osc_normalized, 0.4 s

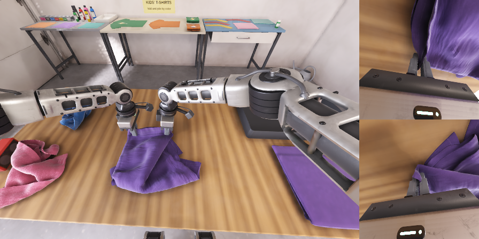R 481 57 36, -3 11 -99, -100 0 3, 5. L 478 200 34, -3 1 -100, -100 3 3, 9. Base. Head 0 48. Camera 119 0 518, 67 0 -74, 0 -100 0

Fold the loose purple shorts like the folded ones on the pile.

[-0.048, 0.001, 0.212, -0.071, -0.040, -0.036, 0.92, -0.039, -0.004, 0.211, -0.003, -0.042, -0.002, 0.91, 0.000, 0.000, 0.000, 0.000, 0.000]
